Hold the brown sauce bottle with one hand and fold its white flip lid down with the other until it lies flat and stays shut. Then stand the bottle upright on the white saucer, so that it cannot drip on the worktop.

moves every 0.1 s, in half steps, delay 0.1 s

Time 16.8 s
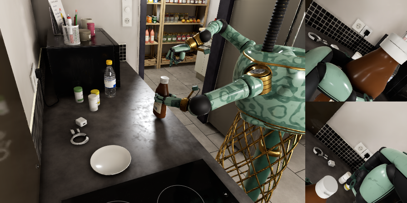C530 R527578477464593490410463476000t518537568i515538604m505537563e594543533 L518614470453507588588500547045t509492604i518435606m503435605e548587400

R549474527 L506456502
R525488513 L502474500
R508498504
hold
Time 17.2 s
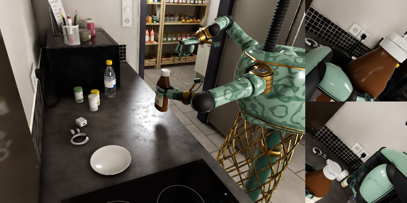C530 R536573481464593490410462476000t518537568i515540605m505537563e602539539 L519606470453507588588500547045t511492604i518435606m503435605e548583397

hold
hold
hold
hold
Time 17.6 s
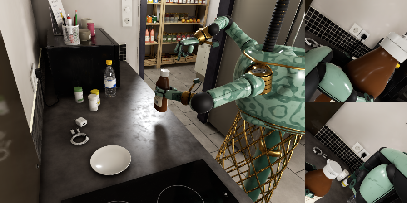C530 R535573481464593490410463476000t518537568i515540605m505537563e602539539 L518607470453507588588500547045t511492604i518435606m503435605e548583397

R508498500 Lt506476497
L504498502
hold
hold
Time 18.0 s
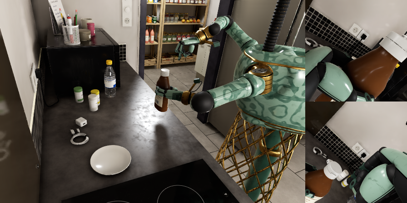C530 R536573481464593490410463476000t518537568i515540605m505537563e602539539 L519607470453507588588500547045t512493604i518435606m503435605e548583397

R504500502
L498498492
L491498477500498500500
L480496459500494500500
